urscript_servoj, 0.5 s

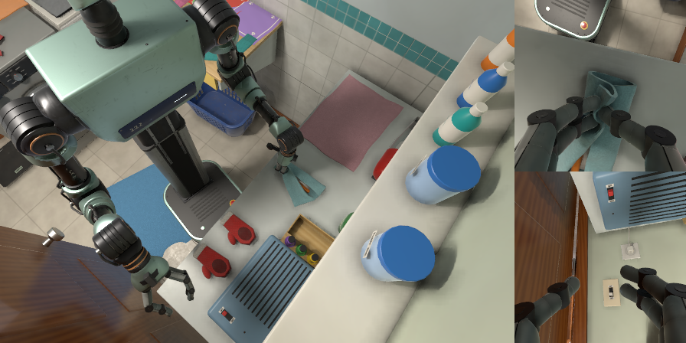R joints -4 12 137 7 -83 -81, 511 -260 1211, 77 0 -64, 0 100 0, 45, tips 0 -32 145, 12 31 146, -12 30 146. L joints -15 14 105 13 -89 -67, 331 304 909, -1 0 -100, -34 94 0, 0, tips 0 7 143, 12 -7 144, -12 -9 145. Torso joints 938. Base. Camera 617 -85 2033, -28 24 -93, 65 76 0
servoj([-0.0631, 0.2073, 2.3887, 0.1242, -1.4435, -1.4190]) # right
rq_move(163) # right
set_thumb([0.000, -0.032, 0.145]) # right
set_index([0.012, 0.031, 0.146]) # right
set_middle([-0.012, 0.030, 0.146]) # right
servoj([-0.2688, 0.2441, 1.8251, 0.2327, -1.5536, -1.1609]) # left
rq_move(255) # left
set_thumb([0.000, 0.007, 0.143]) # left
set_index([0.012, -0.007, 0.144]) # left
set_middle([-0.012, -0.009, 0.145]) # left
set_torso([0.938])
set_base([0.000, 0.000, 0.0000])

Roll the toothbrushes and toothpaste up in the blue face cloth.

servoj([-0.0632, 0.2062, 2.3888, 0.1233, -1.4437, -1.4197]) # right
set_index([0.012, 0.031, 0.147]) # right
set_middle([-0.012, 0.031, 0.146]) # right
servoj([-0.2680, 0.2804, 1.8025, 0.2685, -1.5315, -1.1148]) # left
set_thumb([0.000, -0.011, 0.133]) # left
set_index([0.012, 0.007, 0.137]) # left
set_middle([-0.012, 0.006, 0.138]) # left
set_base([0.000, 0.000, -0.0003])
